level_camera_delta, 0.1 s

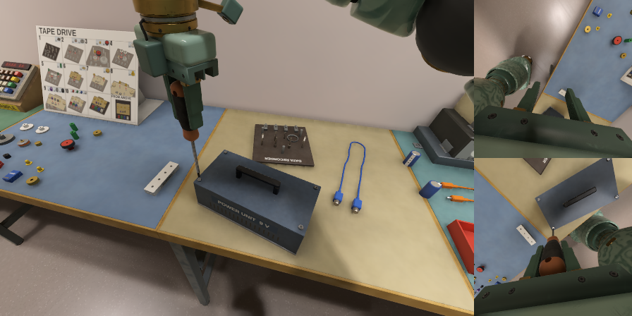R -80 173 285, -1 100 0, 72 1 -69, 33. L -360 132 236, 0 100 0, 0 0 100, 50. Base. Head 0 43. Camera 1256, 0 68 73, 100 0 0

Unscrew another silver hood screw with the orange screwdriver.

R501501500499555500468 L500500500 B500500500
